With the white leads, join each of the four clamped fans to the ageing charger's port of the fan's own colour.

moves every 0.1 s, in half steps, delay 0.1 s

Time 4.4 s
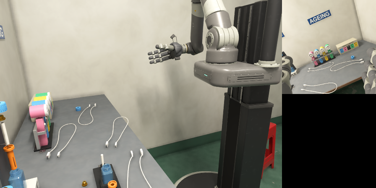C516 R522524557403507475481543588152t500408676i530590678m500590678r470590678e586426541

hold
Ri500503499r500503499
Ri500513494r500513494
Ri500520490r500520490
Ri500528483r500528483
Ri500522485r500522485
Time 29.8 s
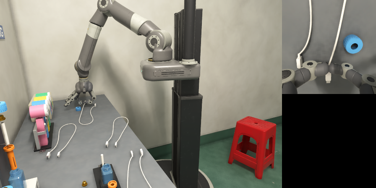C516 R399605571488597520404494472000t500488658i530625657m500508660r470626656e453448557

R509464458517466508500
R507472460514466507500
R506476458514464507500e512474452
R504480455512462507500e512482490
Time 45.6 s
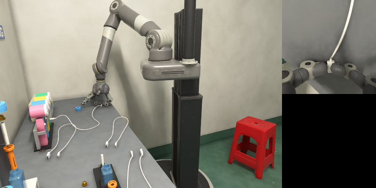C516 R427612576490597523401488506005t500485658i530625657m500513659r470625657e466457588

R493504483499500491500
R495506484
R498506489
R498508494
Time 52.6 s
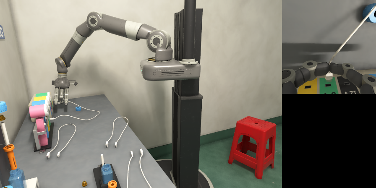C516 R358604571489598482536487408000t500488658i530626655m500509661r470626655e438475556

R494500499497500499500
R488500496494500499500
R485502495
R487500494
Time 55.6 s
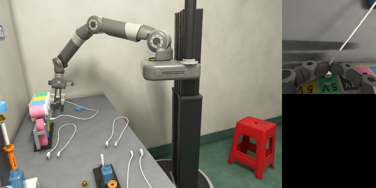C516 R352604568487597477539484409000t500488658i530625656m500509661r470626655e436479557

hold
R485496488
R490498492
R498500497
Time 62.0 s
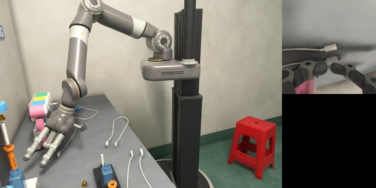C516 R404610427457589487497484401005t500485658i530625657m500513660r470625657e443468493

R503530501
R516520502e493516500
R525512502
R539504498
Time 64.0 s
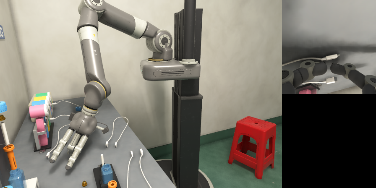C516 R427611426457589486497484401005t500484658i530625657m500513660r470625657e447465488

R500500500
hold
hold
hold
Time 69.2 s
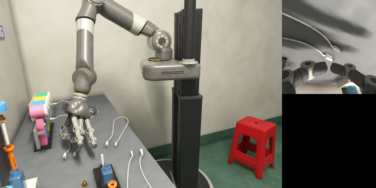C516 R424601429482589457579487440005t500485658i530625657m500513660r470625657e445455508

R494498499505442497500e501502494
R494500494508442497500
R492504495511438498500e486524497
R488506493515444497500e483530489
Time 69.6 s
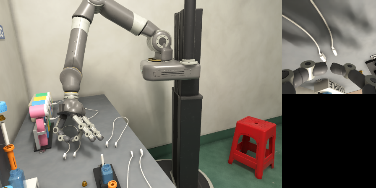C516 R424601428505591459598488486005t500485658i530625657m500513660r470625657e445456507

R486510490519448500500e487534473
R482514480523460502500e497532447
R479516478523474502500e507528431
R486510485516488502500e510516450
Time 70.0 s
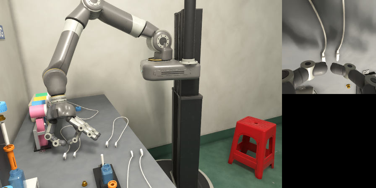C516 R420604426515596477598488514005t500485658i530625657m500513660r470625657e444463497

Re506504480
hold
hold
R503514493500498500500
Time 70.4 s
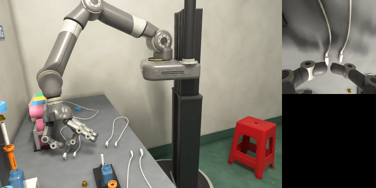C516 R419604425515597480598488515005t500485658i530625657m500513660r470625657e444464495

R506528491
R505532492
R501528494
R496516498
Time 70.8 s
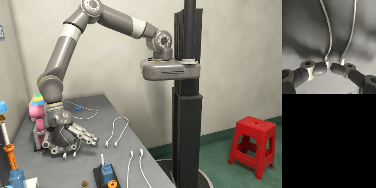C516 R420610424515597480598488516004t500486657i530625657m500513660r470625657e443468493

R490508499
R487506499t500498503
R487504499t500497503
R490504499t500497504
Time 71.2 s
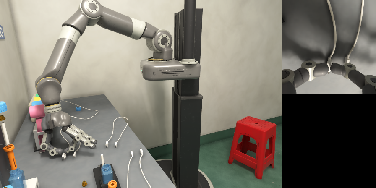C516 R417611423515597480598488516003t500486656i530625657m500513660r470625657e442470493

R492504498t500497503
R492504498
R492504498t500500499
R493504500
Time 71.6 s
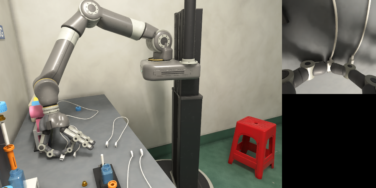C516 R415612423516597480598488516005t500484659i530625657m500513660r470625657e442472492

R496504501t500501499
hold
hold
R502502506498496508500
R504502514497492514500
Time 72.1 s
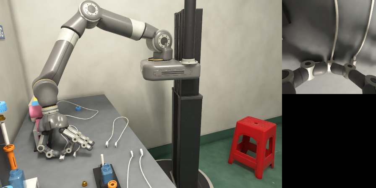C516 R415612423515597480598489516005t500485658i530625657m500513659r470625657e442471493

R507502517m500501501
R504504517
R500508512
R500510507m500501501
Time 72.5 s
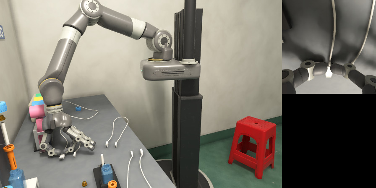C516 R415613426510597479598494520004t500485658i530625657m500512659r470625657e442469494

R501508502
R501504497
R501504497
hold
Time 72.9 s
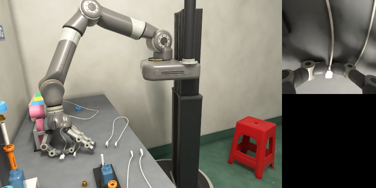C516 R415614427510597479598494519004t500485657i530625657m500513660r470625657e442470494

R501504497t500499501
hold
hold
R502504499t500504501m500495500
hold
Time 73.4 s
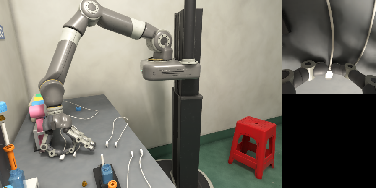C516 R415614427510597479598494519003t500486657i530625657m500513660r470625657e442470494

Rm500495500
Rt500503501m500495500
Rt500500499m500497498r500499501
Rt500503498i500497503m500493496r500496504
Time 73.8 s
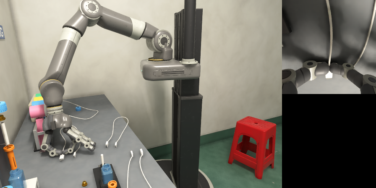C516 R415614427510597479598494520000t500488658i530625657m500510661r470625657e442470494

Rt500505497i500492507m500489494r500493506
Ri500491508r500492507
Ri500491507r500490507
Rt500506497i500491507r500493505
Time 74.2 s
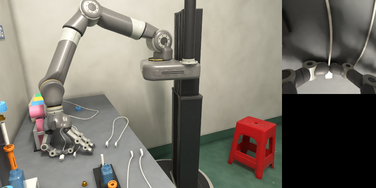C516 R415614427510597479598494520000t500488657i530618663m500509660r470615666e442470494

Rr500494504
Rr500492505
Ri500491506
R501502497t500510495i500494505m500484490r500496502
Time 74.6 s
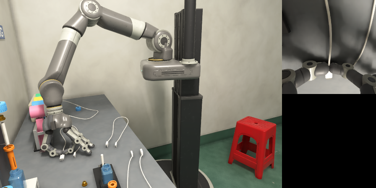C516 R415614427511597480598493520000t500488657i530616665m500509661r470605671e442470494

R501496497t500515491m500476483r500497501
R499482498t500515490i500492506m500475482r500496502
R499468498t500516490i500492505m500474481r500494503
R500470500t500513492i500494504m500478485r500493503
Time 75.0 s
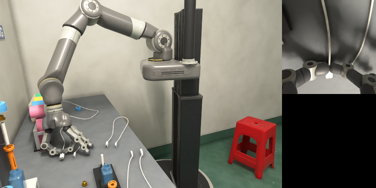C516 R415610426511597479598494520000t500489658i530609670m500510661r470601674e443467495

R501486502t500510494i500495503m500483489r500493503
R500496500t500507496i500494503m500486492r500494503
Ri500496502
Ri500497501r500499500
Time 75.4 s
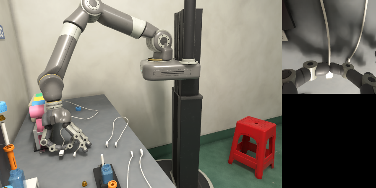C516 R416608426510597479598494520000t500489658i530602674m500509661r470593677e443466495

Ri500497501
Ri500513492r500515492
Ri500515491
Ri500515490r500515491
Ri500512491r500515490
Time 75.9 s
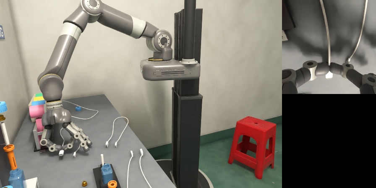C516 R416608426510597479598494520000t500489658i530613667m500509661r470605671e443466495

Ri500510491r500514490
Ri500509492r500511492
Ri500505495r500508493
Rr500506495
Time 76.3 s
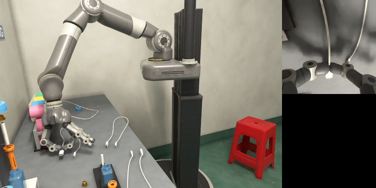C516 R416608426510597479598494520000t500489658i530622660m500509661r470620660e443466495

hold
hold
R516476513497502499500
R534452530493504500500
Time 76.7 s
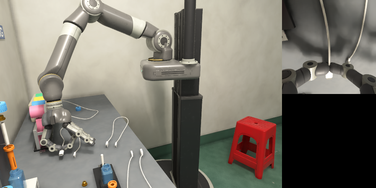C516 R416608427510597479598494519000t500489658i530623659m500509661r470625656e444464497

R547430550490510499500
R553422563489516498500
R552424571488520496500e543416587
R549428578488522496500e547424594
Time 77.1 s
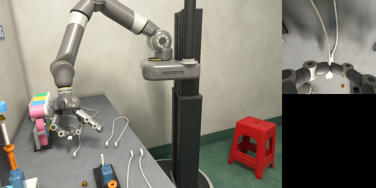C516 R426592438508595471599495510000t500489658i530623659m500509661r470625656e451445513

R540434584489524498500
R533440586489526498500
R524450585491526497500
R518460582492526498500e551464581
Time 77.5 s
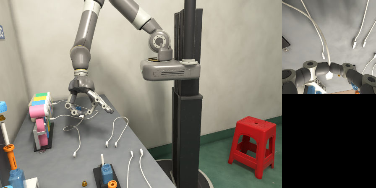C516 R434578456502592462599494491000t500489658i530623659m500509661r470625656e463432534

R511466579492526498500
R505472580494526499500
R500478581494526499500
R495480584494528499500
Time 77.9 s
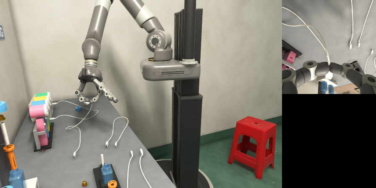C516 R436571474494590457596493471000t500489658i530623659m500509661r470625656e474426551

R488484594496532501500
R479490602497536499500
R471498605499538498500
R463506603501540497500e533506547
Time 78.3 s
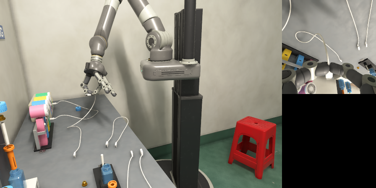C516 R432568496483589458585492448000t500489658i530623659m500509661r470625656e486425564

R450514599501540497500e513512535
R441522596502538496500e492510513
R433530587506534494500e469512496
R426538577507532493500
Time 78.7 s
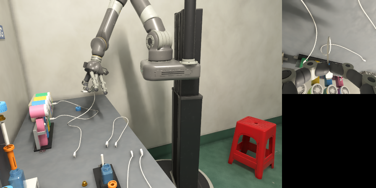C516 R421572518474590464566489426000t500489658i530623659m500509661r470625656e485428570

R418544568507530493500
R414548559508526490500
R409554547508524490500
R404560536508520490500
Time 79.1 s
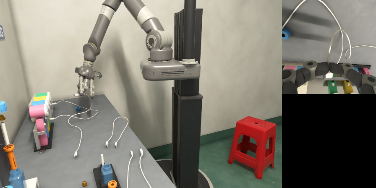C516 R402582533474593474548489413000t500489658i530623659m500509661r470625656e469436566

R404564525507514488500
R406562516507510488500
R413558506506504491500
R425550499506500494500e437562458
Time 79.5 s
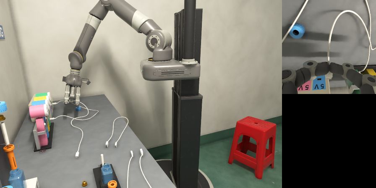C516 R384594538480596479538488408000t500489658i530623659m500509661r470625656e455447561

R445538496505500497500e454548463
R464524492503500498500
R485510495
hold
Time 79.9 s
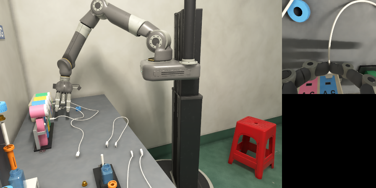C516 R371604538484597482537489408000t500489658i530623659m500509661r470625656e444459554

hold
hold
hold
hold
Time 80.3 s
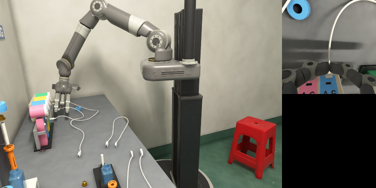C516 R371604538484597482537489408000t500489658i530623659m500509661r470625656e444459554

hold
R491500497
R482500495502498499500
R484500494
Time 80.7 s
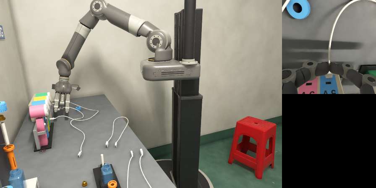C516 R370604537484597482537489408000t500489658i530623659m500509661r470625656e444460553

R487500494
R491502497
R492502498
R495502496
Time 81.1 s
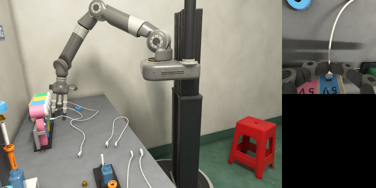C516 R367604536484597483538490408000t500489658i530623659m500509661r470625656e442461552

R498500497
R497498495
R495498496500498500500
R495498496
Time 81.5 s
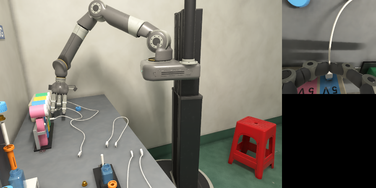C516 R367604536484597483538490408000t500489658i530623659m500509661r470625656e442462552

hold
hold
R495498496499498503500
R491496494498496501500
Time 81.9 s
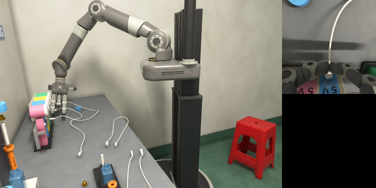C516 R367604536485597483539490408000t500489658i530623659m500509661r470625656e442462552

R487496492500494500500i500505495r500501499
R481496489501492502500
R477494486i500505495
R477494486i500505495
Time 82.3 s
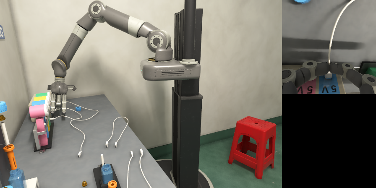C516 R366604535485597482542490410000t500488658i530624658m500509661r470626655e442463552

R481496489
hold
hold
R480494487
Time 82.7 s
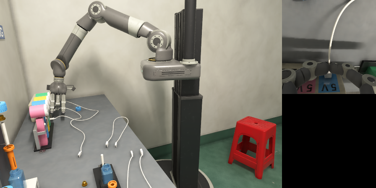C516 R365604535485597482542490410000t500488658i530625657m500509661r470626655e441463552

R477494484
R476494482
R476494482
R476494482
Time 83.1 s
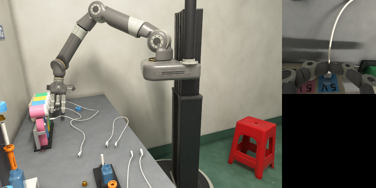C516 R365604535486597482541490410000t500488658i530625657m500509661r470626655e441463551

Rt500507496
hold
hold
R482496488
R488498493
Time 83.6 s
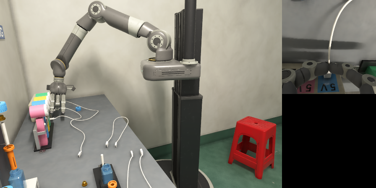C516 R365604535485597482541490410000t500488658i530625656m500509661r470626655e441463551

R494500499
R501500502
R501500502
R502500503
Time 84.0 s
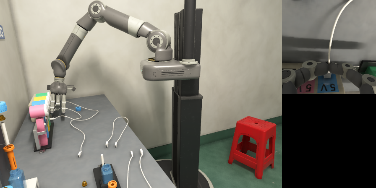C516 R365604535484597482542490410000t500488659i530625656m500509661r470626655e442462552

hold
hold
R501500502
Rt500498499i500501499m500504499r500498502
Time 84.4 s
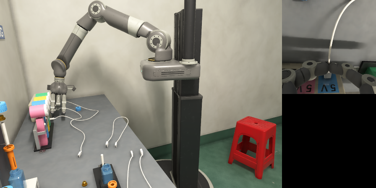C516 R366604535485597482543490410000t500488659i530625656m500508661r470626655e442463552

R501500502t500496499m500506499
Ri500501499m500507499
R502500499i500501499
R501498497t500499500m500501500
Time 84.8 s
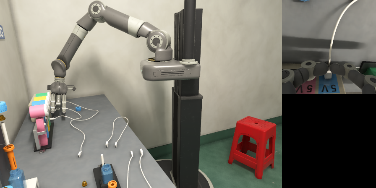C516 R366604535485597482543490410006t500485658i530624657m500514660r470625657e442463553

R502492499m500499500
R507486503m500498500
R520482508t500501500
R535482513
